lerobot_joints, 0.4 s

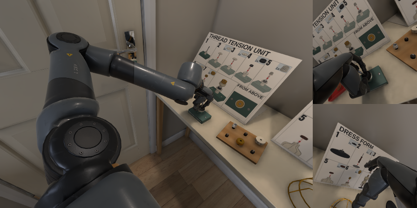R joints 95 67 -66 94 -108 95 -107, 592 -162 227, 0 0 -100, 88 -48 0, 96, tips 17 -13 122, 29 106 123, 6 107 125, -18 107 121. L joints 71 96 -83 131 55 -50 67, 548 261 48, -1 -1 -100, -100 4 1, 6, tips 17 -31 107, 25 -61 109, 6 -45 64, -14 -42 56. Torso joints 470. Camera 105 63 471, 49 55 -67, 75 -66 0
{"right_j1.pos": 94.9, "right_j2.pos": 67.0, "right_j3.pos": -66.0, "right_j4.pos": 94.2, "right_j5.pos": -108.5, "right_j6.pos": 95.3, "right_j7.pos": -106.7, "right_grip.pos": 100, "right_thumb_x.pos": 16.8, "right_thumb_y.pos": -12.7, "right_thumb_z.pos": 121.9, "right_index_x.pos": 29.1, "right_index_y.pos": 106.0, "right_index_z.pos": 123.5, "right_middle_x.pos": 5.6, "right_middle_y.pos": 107.0, "right_middle_z.pos": 124.6, "right_ring_x.pos": -18.0, "right_ring_y.pos": 106.8, "right_ring_z.pos": 121.1, "left_j1.pos": 70.8, "left_j2.pos": 95.6, "left_j3.pos": -82.6, "left_j4.pos": 131.3, "left_j5.pos": 55.1, "left_j6.pos": -49.6, "left_j7.pos": 67.3, "left_grip.pos": 6, "left_thumb_x.pos": 16.8, "left_thumb_y.pos": -30.6, "left_thumb_z.pos": 106.8, "left_index_x.pos": 25.3, "left_index_y.pos": -61.4, "left_index_z.pos": 108.7, "left_middle_x.pos": 5.6, "left_middle_y.pos": -44.9, "left_middle_z.pos": 63.8, "left_ring_x.pos": -13.5, "left_ring_y.pos": -42.4, "left_ring_z.pos": 56.3, "t1.pos": 469.9}

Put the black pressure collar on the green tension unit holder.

{"right_j1.pos": 94.9, "right_j2.pos": 67.0, "right_j3.pos": -66.0, "right_j4.pos": 94.2, "right_j5.pos": -108.5, "right_j6.pos": 95.3, "right_j7.pos": -106.7, "right_grip.pos": 100, "right_thumb_x.pos": 16.8, "right_thumb_y.pos": -12.7, "right_thumb_z.pos": 121.9, "right_index_x.pos": 29.1, "right_index_y.pos": 105.9, "right_index_z.pos": 123.5, "right_middle_x.pos": 5.6, "right_middle_y.pos": 107.0, "right_middle_z.pos": 124.6, "right_ring_x.pos": -18.0, "right_ring_y.pos": 106.8, "right_ring_z.pos": 121.1, "left_j1.pos": 70.2, "left_j2.pos": 95.2, "left_j3.pos": -82.8, "left_j4.pos": 131.0, "left_j5.pos": 54.3, "left_j6.pos": -49.3, "left_j7.pos": 67.6, "left_grip.pos": 0, "left_thumb_x.pos": 18.1, "left_thumb_y.pos": -35.3, "left_thumb_z.pos": 105.7, "left_index_x.pos": 25.3, "left_index_y.pos": -55.9, "left_index_z.pos": 106.2, "left_middle_x.pos": 5.6, "left_middle_y.pos": -44.9, "left_middle_z.pos": 63.8, "left_ring_x.pos": -13.4, "left_ring_y.pos": -42.4, "left_ring_z.pos": 56.2, "t1.pos": 469.8}
